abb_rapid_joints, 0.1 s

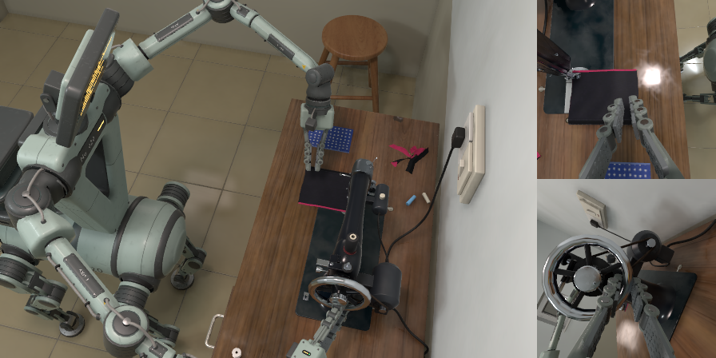R joints 80 37 -95 31 9 78 -27, 773 -230 877, 32 95 1, 24 -7 -97, 18. L joints 117 43 -123 81 -48 65 -55, 637 184 836, 7 -41 -91, -98 -18 1, 12. Torso joints 240. Camera 731 -729 1978, -14 58 -80, 97 23 0
T_ROB_R: MoveAbsJ [80.1,36.7,-95.0,31.0,8.6,77.8,-27.2], vmax, fine, tool0;
T_ROB_R: g_MoveTo 17.6;
T_ROB_L: MoveAbsJ [117.2,43.0,-123.3,81.5,-47.5,64.7,-55.4], vmax, fine, tool0;
T_ROB_L: g_MoveTo 11.7;
Set_torso [239.9];

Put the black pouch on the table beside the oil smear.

T_ROB_R: MoveAbsJ [79.4,37.1,-93.7,31.6,9.2,76.5,-31.6], vmax, fine, tool0;
T_ROB_R: g_MoveTo 0.0;
T_ROB_L: MoveAbsJ [115.3,42.4,-123.8,81.3,-48.1,62.4,-55.9], vmax, fine, tool0;
